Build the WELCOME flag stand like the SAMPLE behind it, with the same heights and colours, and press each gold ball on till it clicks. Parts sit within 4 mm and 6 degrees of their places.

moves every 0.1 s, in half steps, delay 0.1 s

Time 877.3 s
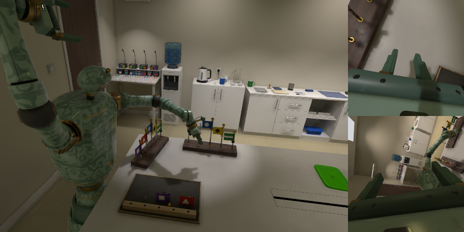C524 R412503443543521588539583461110e399563394 L548684557549587500501500400037e470629607

L497538394499492502500
L486536398500492500500e526516418
L473538397500492503500e520514418
L460532400500492503500
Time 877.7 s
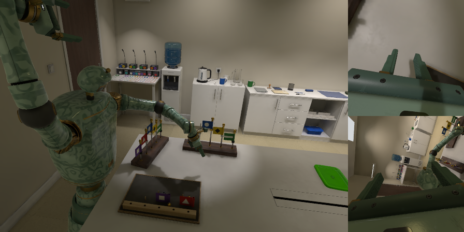C524 R413503443543522588539583461110e399563394 L548692535547588503507500400037e477633589

L449532404500490503500
L436526411499490502500
L425522418497490503500
L415518427499492504500
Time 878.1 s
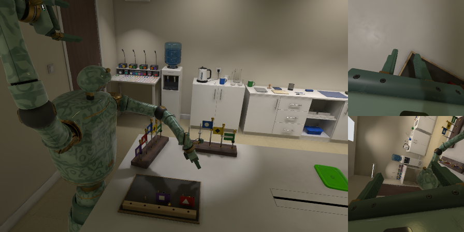C524 R413503443543521588539583461110e399563394 L537699515545589507514500401037e479637574

L408516435500492503500
L405514440500492503500
L402512443499490504500
L401514444499490504500e495506452
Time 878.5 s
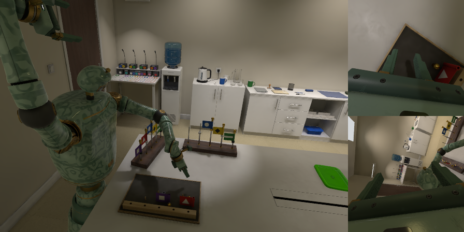C524 R412503443543521588539583461110e399563394 L518703501543590509520500402037e478640565

L401516444500492503500
L402520443500492503500
L407526447499492504500
L428532459497492503500
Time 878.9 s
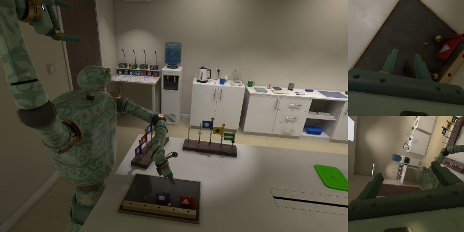C524 R412503443543521588539583461110e399563394 L498706489541591511526500404037e476642554

L453534475
L479522488
hold
hold
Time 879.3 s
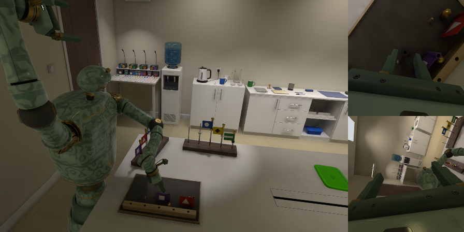C524 R412503443543521588539583461110e399563394 L487712482539591512530500405037e473647546

hold
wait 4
L506520505
L511542506502498501500
L512548507
